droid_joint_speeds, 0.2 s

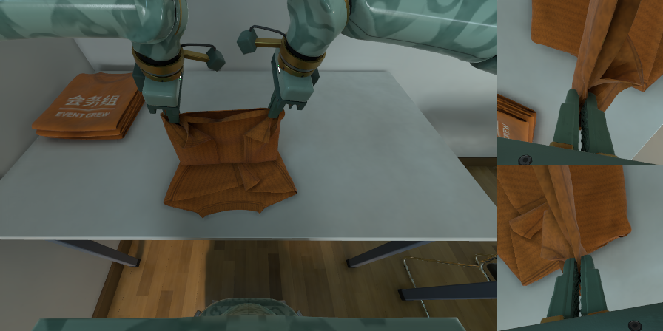R joints 112 28 -89 104 -119 95 133, 528 -55 205, 22 19 -96, 97 6 24, 4. L joints 122 33 -100 109 128 -113 25, 513 159 205, 21 19 -96, -97 -5 -22, 5. Torso joints 236. Base. Head 0 54. Camera 184 0 480, 58 0 -81, 0 -100 0

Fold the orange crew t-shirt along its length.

[0.16, -0.13, 0.02, -0.40, 0.05, 0.06, -0.28, 1.00, 0.06, -0.09, 0.11, -0.38, 0.03, -0.15, -0.21, 0.96, 0.001, 0.000, 0.000, 0.00, 0.00, 0.00]
